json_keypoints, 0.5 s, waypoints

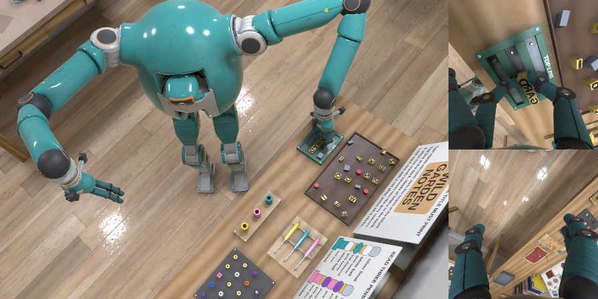R 529 -228 339, 0 0 -100, 0 100 0, 126, tips 0 -75 146, 12 74 147, -12 74 147. L 214 480 41, 7 7 -100, 92 38 9, 56, tips 0 15 145, 12 -103 128, -12 -13 147. Base. Camera 910 274 1361, -45 -11 -89, 0 99 -12
{"right": {"points": [528.7, -228.3, 459.1, 529.0, -301.2, 339.0, 529.0, -155.1, 339.2], "thumb": [0.0, -74.9, 145.6], "index": [11.5, 73.6, 146.7], "middle": [-11.5, 73.6, 146.7]}, "left": {"points": [205.3, 472.0, 160.2, 249.1, 494.5, 44.3, 178.9, 465.5, 37.2], "thumb": [0.0, 15.1, 144.9], "index": [11.5, -103.5, 127.9], "middle": [-11.5, -13.2, 147.4]}, "base": [0.0, 0.0, 0.000]}

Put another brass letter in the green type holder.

{"left": {"points": [211.9, 473.6, 157.3, 245.1, 490.5, 39.2, 188.1, 467.0, 35.9], "thumb": [0.0, 9.6, 142.7], "index": [11.5, -103.0, 128.4], "middle": [-11.5, -4.9, 144.4]}, "base": [0.1, 0.2, 0.000]}
